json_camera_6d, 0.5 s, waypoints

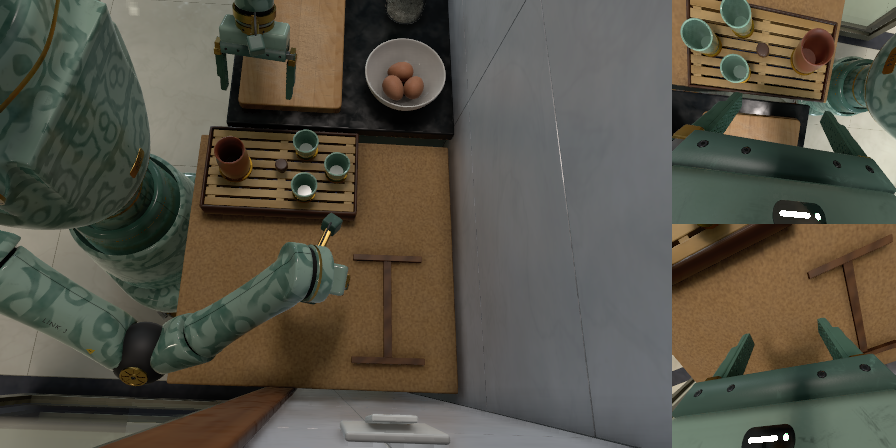R -35 94 827, 4 13 99, 98 18 -7, 90. L -147 -255 853, -10 62 78, -99 -14 -2, 110. Base. Camera 914, 4 -30 -95
{"right": {"position": [-0.035, 0.094, 0.827], "rotation": [0.190, -0.974, 0.124, 0.981, 0.182, -0.067], "gripper": 0.090}, "left": {"position": [-0.147, -0.255, 0.853], "rotation": [-0.096, 0.769, -0.632, -0.990, -0.141, -0.021], "gripper": 0.110}, "base": [0.000, 0.000, 0.000]}

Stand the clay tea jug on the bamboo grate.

{"right": {"position": [-0.035, 0.094, 0.827], "rotation": [0.189, -0.974, 0.125, 0.981, 0.182, -0.067], "gripper": 0.090}, "left": {"position": [-0.113, -0.322, 0.860], "rotation": [0.061, 0.871, -0.488, -0.998, 0.036, -0.061], "gripper": 0.110}, "base": [0.000, 0.000, 0.000]}
